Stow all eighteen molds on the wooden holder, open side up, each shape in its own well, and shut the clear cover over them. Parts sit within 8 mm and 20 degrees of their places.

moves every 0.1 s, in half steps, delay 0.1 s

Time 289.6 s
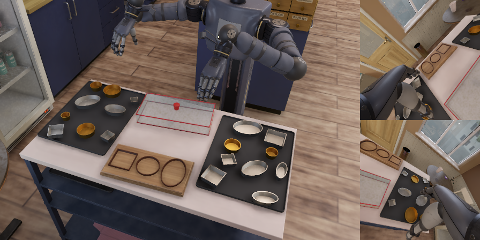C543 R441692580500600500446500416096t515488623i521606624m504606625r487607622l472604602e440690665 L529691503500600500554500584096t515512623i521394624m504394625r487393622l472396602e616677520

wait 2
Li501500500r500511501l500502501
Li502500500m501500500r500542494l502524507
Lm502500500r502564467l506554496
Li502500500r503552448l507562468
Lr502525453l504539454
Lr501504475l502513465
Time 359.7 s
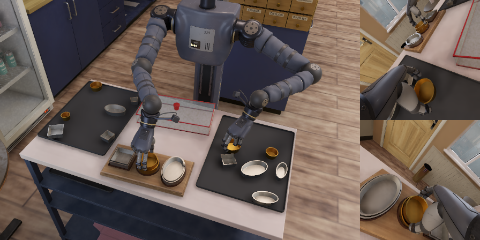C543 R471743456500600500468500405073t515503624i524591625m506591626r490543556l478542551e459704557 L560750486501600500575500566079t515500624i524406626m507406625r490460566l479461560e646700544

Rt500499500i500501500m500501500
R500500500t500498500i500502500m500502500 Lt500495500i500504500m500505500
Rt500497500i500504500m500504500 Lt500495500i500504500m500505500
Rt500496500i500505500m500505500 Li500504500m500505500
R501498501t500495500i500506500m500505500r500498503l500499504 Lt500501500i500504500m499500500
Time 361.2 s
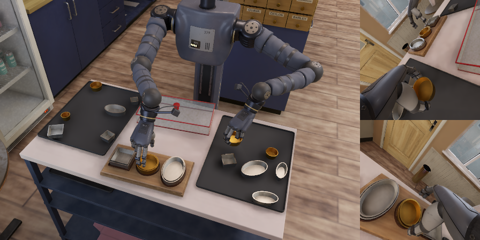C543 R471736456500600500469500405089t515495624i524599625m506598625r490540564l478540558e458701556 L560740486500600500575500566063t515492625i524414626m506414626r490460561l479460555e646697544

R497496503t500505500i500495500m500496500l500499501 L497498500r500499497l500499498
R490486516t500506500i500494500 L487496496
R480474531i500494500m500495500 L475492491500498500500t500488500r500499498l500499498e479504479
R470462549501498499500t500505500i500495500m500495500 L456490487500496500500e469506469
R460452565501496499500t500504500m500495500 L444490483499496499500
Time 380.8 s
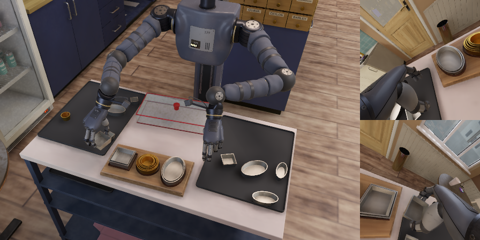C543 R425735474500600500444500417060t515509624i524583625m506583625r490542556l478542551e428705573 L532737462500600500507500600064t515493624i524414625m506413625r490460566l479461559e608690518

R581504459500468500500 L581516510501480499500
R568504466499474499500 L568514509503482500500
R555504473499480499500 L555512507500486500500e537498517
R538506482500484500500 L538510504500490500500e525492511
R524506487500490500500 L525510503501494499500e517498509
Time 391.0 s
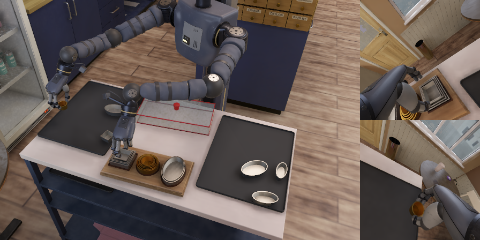C543 R371734527500600500445500416035t515521624i524571626m506571625r490542557l478542551e416702619 L448734462500600500528500596064t515493624i524414625m507414625r490460566l479460559e535688503

R506498494500498500500 L507500496 B500500557
L506500497 B500500565
L504500499 B500500570
R501500501 B500500571
B500500569
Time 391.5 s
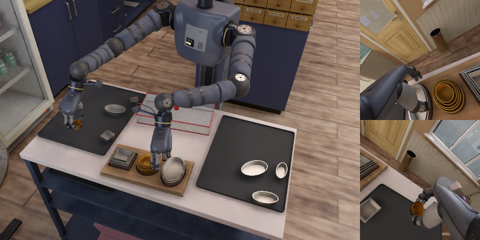C543 R397734493500600500465500406035t515521624i524571626m506571625r490542556l478542551e422702593 L487734446500600500507500600064t515493624i524414625m507414625r490460566l479460559e563688506

B500500563
B500500554
L497498503 B500500541
R496498501 L494498503 B500500527
R494500503 B500500512
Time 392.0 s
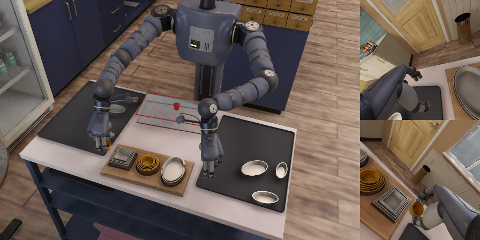C543 R432734466500600500487500401035t515521624i524571626m506571625r490542556l478542551e434702568 L529734440500600500485500599064t515493624i524414625m507414625r490460566l479460559e590688514

R494500503 L494498500
hold
hold
hold
hold
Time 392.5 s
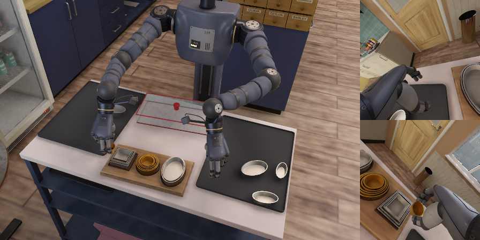C543 R434734464500600500489500401035t515521624i524571626m506571625r490542556l478542551e435702566 L532734440500600500483500599064t515493624i524414625m507414625r490460566l479460559e592688515

R513498499500502500500 L517498506500498500500t500507500i500492500m500492500
R528496495500504500500 L535498513500496500500t500508500
R545494492500508500500 L556502517500492500500
R558492488500510500500 L572506522500490500500
R567494485500510500500 L580510524501490501500
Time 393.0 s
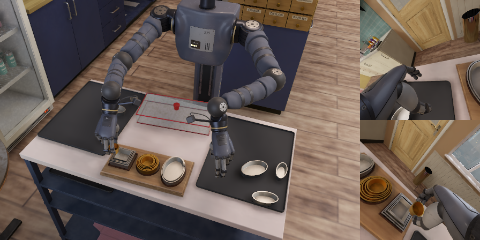C543 R439734463500600500485500401035t515521624i524571626m506571625r490542556l478542551e437702565 L539734442500600500480500598078t515500624i524407625m507406625r490460566l479460559e599689516

R569498485500510500500 L585512526501490501500
R569500485500512500500 L586514527500490500500e576502526
R569502485500512500500 L586516527500488500500e575496530
R565504486500510500500 L582516526501488499500e562500529
R561504488500508500500 L573518523501490499500
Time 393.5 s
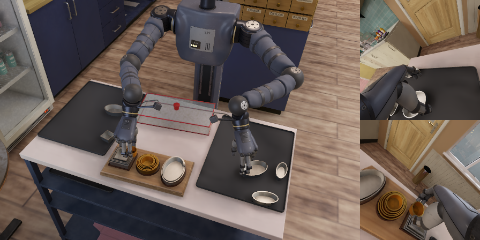C543 R458733458500600500475500403035t515521624i524571626m506571625r490542556l478542551e447701559 L562737449500600499470501595080t515501624i524406625m507406625r490460566l479460559e619690523

R550504490500508500500 L559518520500492500500
R540504492500508500500 L549514516500494500500
R528506495 L535510513
R518504496500502500500 L524508507500498500500
R509504497
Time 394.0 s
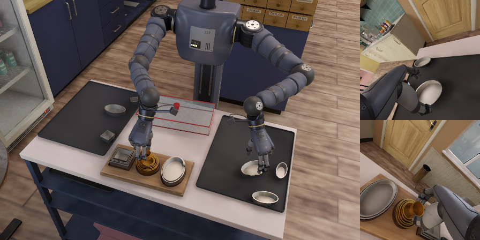C543 R471734456500600500469500405035t515521624i524571626m506571625r490542556l478542551e456700556 L577741454500600499464500593080t515501624i524406625m507406625r490460566l479460559e631691529

Rt500512498m501494499r500501500 L503502500
L499500501
hold
R499500501
R499510501
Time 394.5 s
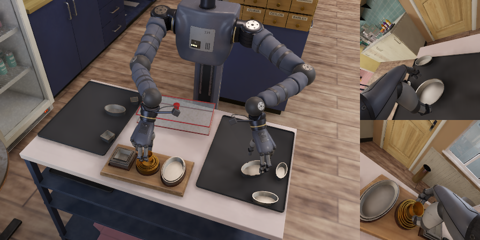C543 R472735455500600500468500405035t515521625i524571626m507571626r490543556l478542551e458700555 L579742454500600499463501593080t515501624i524406625m507406625r490460566l479460559e632691530

R497520503
R497524503
R499522501
R499516501
R500512500t501509498i499495499m500496498
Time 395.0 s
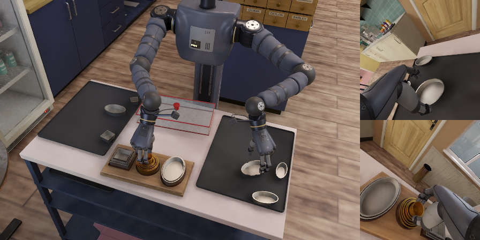C543 R471740456500600500468500405035t514521625i524571626m507571626r490543556l478542551e457702556 L579742454500600500463500593080t515501624i524406625m507406625r490460566l479460559e632691530

R500506500t500503500i500498500m500498500
Rt500499500i500501500m500501500
R500500500t500498500i500502500m500502500
Rt500497500i500504500m500504500
Rt500496500i500505500m500505500
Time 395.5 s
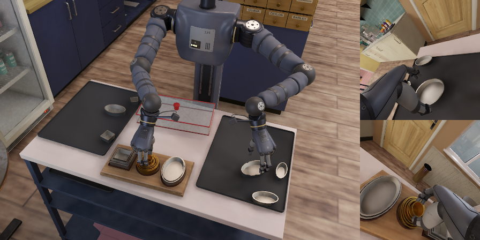C543 R471742456500600500468500405038t514519625i524572626m507573626r490543556l478542551e457703556 L579742454500600499463500593080t515501624i524406625m507406625r490460566l479460559e632691530

Rt500495500i500506500m500507500r500498503l501498502
Rm500504500r500499503l501497503
Rt501498500r500498507l500498505
hold
Rr500500504l500500503
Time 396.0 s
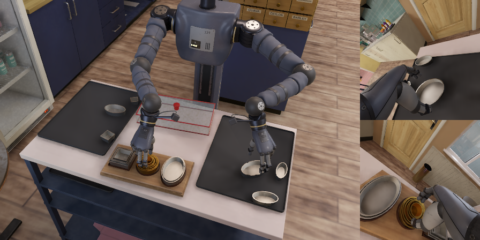C543 R471741456500600500468500405050t514514625i524579626m507580626r490541560l479539554e458703556 L579742454500600499463500593080t515501624i524406625m507406625r490460566l479460559e632691530

Rr500500502
R499500501r500500502l501500502
hold
R499498501l500500502
R500486500r500499501
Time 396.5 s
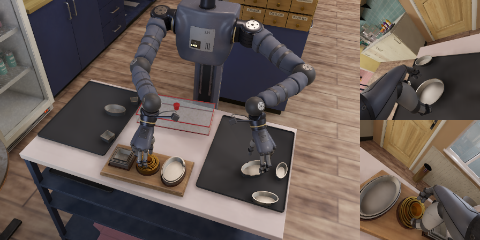C543 R471741456500600500468500405050t515514625i524579626m507580626r490541565l479539558e457703556 L579742454500600499463500593080t515501624i524406625m507406625r490460566l479460559e632691530

R500472500l500500501
R500458500
R500456500
R500470500
hold
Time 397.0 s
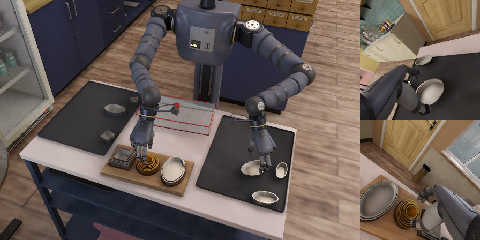C543 R471733456500600500468500405050t515514625i524579626m507580626r490540566l478539559e457700556 L579742454500600499463500593080t515501624i524406625m507406625r490460566l479460559e632691530

hold
hold
R486498514500502500500t500498500i500503500m499502500
R470498527500506500500e457514517
R450502541500508500500 L500498500500498500500
R440504551500508500500
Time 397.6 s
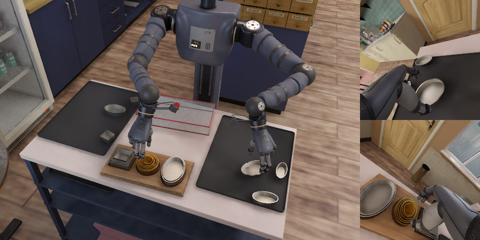C543 R468732458500600500466500406053t515513625i524581626m506581626r490540566l478539559e453701557 L579742454500600500463500593080t515501624i524406625m507406625r490460566l479460559e632692530

R432506559500510500500 L499500501
R428510563500510500500
R426512565501510501500
R426514562503512500500
R426516562501512499500e440518556
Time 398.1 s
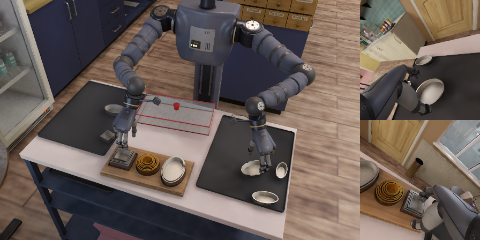C543 R450734474499600499458499409054t515512625i524582626m506581626r490540566l478539559e434710570 L579742454500600500462500593080t515501624i524406625m507406625r490460566l479460559e632692530

R428518563501510499500e442516560
R432518559500510500500e449514559 L500498500
R437518553500510500500
R449516545
R459514535501506501500
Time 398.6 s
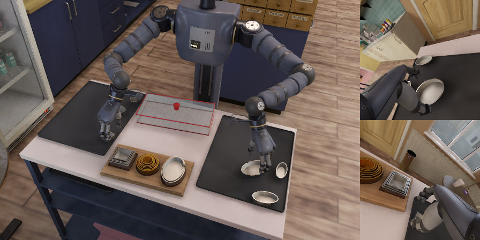C543 R431739490500600499449499414054t515512625i524582626m506581626r490540566l478539559e420714586 L579742454500600500463500593080t515501624i524406625m507406625r490460566l479460559e632692530

R470512527
R480512517501504499500
R490506507
hold
hold
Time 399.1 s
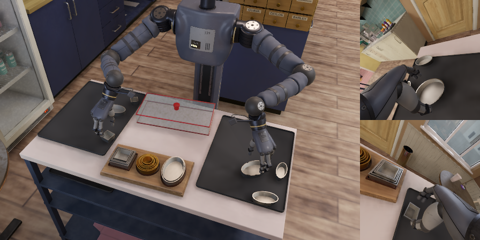C543 R424742497500600500446500416054t515512625i524582626m506581626r490540566l478539559e416716592 L579742454500600500462500593080t515501624i524406625m507406625r490460566l479460559e632692530

hold
R500514503
R500530503
R499536501
R500532500
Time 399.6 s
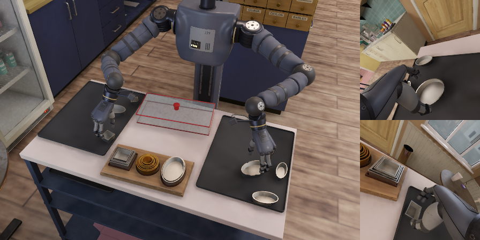C543 R424746497500600500446500416054t515512625i524582626m506581626r490540566l478539559e416717593 L579742454500600500463500593080t515501624i524406625m507406625r490460566l479460559e632692530

R501526501
R501518501t500504500i500496500m500495500
Rt500505500i500495500
R500504500t500505500i500495500m500494500
Rt500505500i500495500m500494500
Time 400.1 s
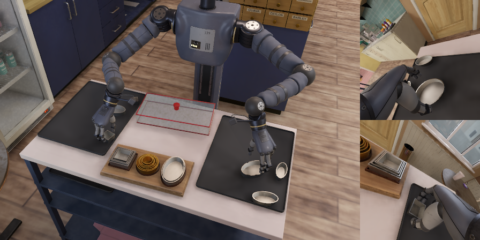C543 R424751497500600500446500416047t515516625i524578626m506577626r490540566l478539559e417720595 L579742454500600500463500593080t515501624i524406625m507406625r490460566l479460559e632692530

Rt500504500i500494500m500494500
Rt500499500i500494500m500499500
R499500501t500502500i500499500m500498499
Rt500507499i499498500m500497499r500500499l500500499
R500498500t501513498i499497499m500494498r500500497l501500497
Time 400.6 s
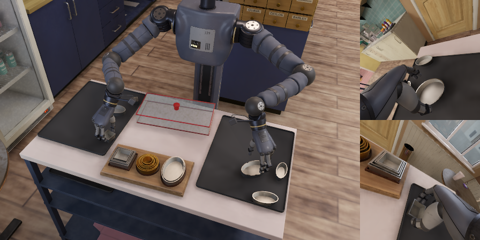C543 R424751497500600500446500416043t515516625i524574626m506574626r490540566l478539559e417720595 L579742454500600500463500593080t515501624i524406625m507406625r490460566l479460559e632692530

R500482500t501514498i499495499m500494498
R500464500r500500497
R500448500i500493499m500492498r500500497l501501497
R500442500
R500462500t500513498r500500497
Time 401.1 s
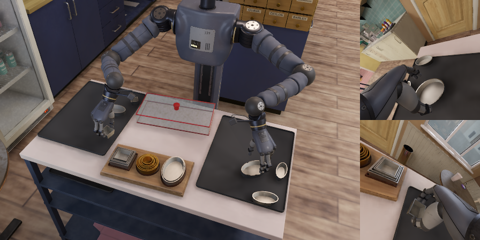C543 R424743497500600500446500416040t515518625i524574626m506573625r490540562l479540555e416717593 L579742454500600500462500593080t515501624i524406625m507406625r490460566l479460559e632692530

R500486500i499494499r500500497l500500498
hold
hold
R513492482500496500500t501513498r500501498l500501498
R527484459500490500500
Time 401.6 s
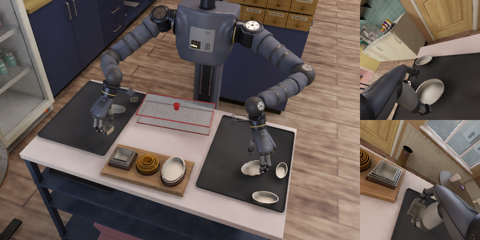C543 R424740497500600500446500416040t515518625i524573626m506573625r491540558l479540553e416715592 L579742454500600500463500593080t515501624i524406625m507406625r490460566l479460559e632692530

R543480435499484501500
R553480417499480501500r499501499l500501499
R557484410500478500500e553466425
R557490410500478500500
R550494422499480501500r500502499
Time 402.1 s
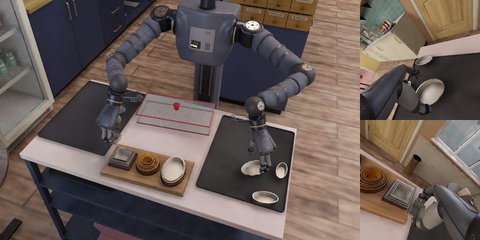C543 R437735477500600501461501408040t515518625i524573626m506573625r490541556l478542551e426710576 L579742454500600500462500593080t515501624i524406625m507406625r490460566l479460559e632692530

R541500437499484501500
R529504455497488500500
R519506470499492499500
R509504486
hold
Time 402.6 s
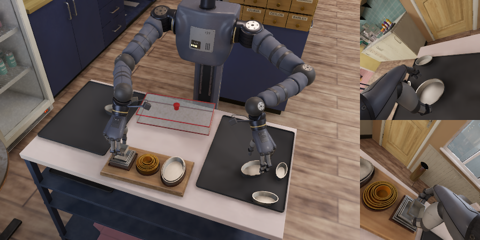C543 R445736463500600501472501404040t515518625i524573626m506573625r490543556l478542551e438704565 L579742454500600500463500593080t515501624i524406625m507406625r490460566l479460559e632692530

R500500500499500501500
R499500501
R499502501 L500502500
R499510501 L500516500
R499520501 L499530501503502500500
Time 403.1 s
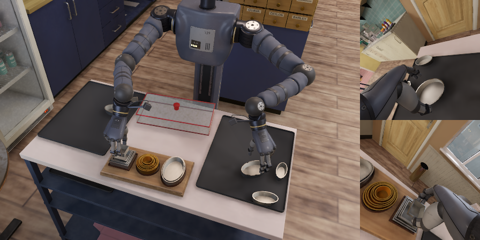C543 R445736463500600500472500404040t515518625i524573626m506573625r490543556l478542551e439704564 L579743454500600499463500593080t515501624i524406625m507406625r490460566l479460559e632692530

R497524500500498500500 L499534501
R499522499 L497532500500500500500
R500516500 L499526501e500500500
R501510501t500510498i500496499m500495499 L500516500t500496500i500505500m500504500e500498500
R500506500t500503500i500499500m500498500 L501506499t500495500m500505500
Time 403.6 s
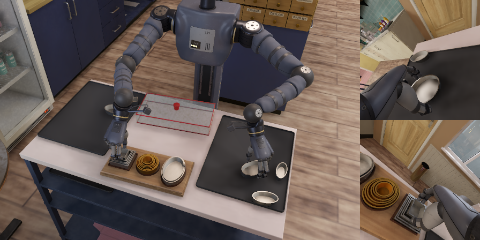C543 R445742463500600500473500404040t515518625i524573626m506573625r490543556l478542551e439707565 L578751454500600500463500593080t515501624i524406625m507406625r490460566l479460559e631694530

Rt500499500i500501500m500501500 Lt500495500i500505500m500505500
Rt500498500i500502500m500502500 L500502500t500495500i500505500m500505500
Rt500497500i500503500m500503500 Lt500495500i500505500m500505500
Rt500496500i500504500m500504500 Lt500495500i500505500m500505500
Rt500495500i500506500m500506500r500498504l500499504 Lt500499500i500501500m499500500
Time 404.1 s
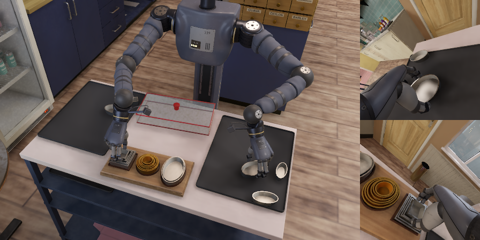C543 R445742463500600500473500404046t515515625i524576626m506576626r490543556l478542551e439707565 L579752454500600500463500593066t515495624i524414625m507413625r490460566l479460559e631694530

R499486501t500498500r500499504l500499503 Lt500495500i500502500m500502499r500500499
R499472501r500498507l501498506 L500496500t500490500i499504500m500504499r500500497l500500498
R500458500l500499503 L500480500t500487500i499506500m500506499
R501454501r500500504 L500462500r500500497l501500497
R501468501r500500502l500500502 L501442501t501487500i500508500m500506500r500500497
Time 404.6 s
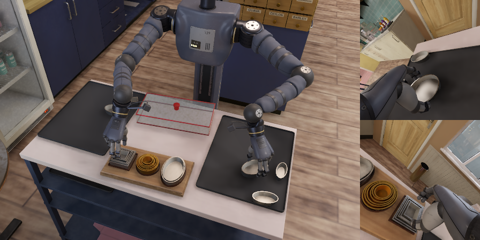C543 R445736463500600500473500404054t515512625i524581626m506581626r490540563l478540556e439705565 L579749454500600500463500593064t515493624i524414625m506414625r490460564l479460558e631694530

Rr500500502 L500430503r500500497l501499498
Rr500500502 L499428501r500500497l500500498
Rr500500502l500500502 L499436499
L500462500i499507500m500506499r500500497l500500498
hold
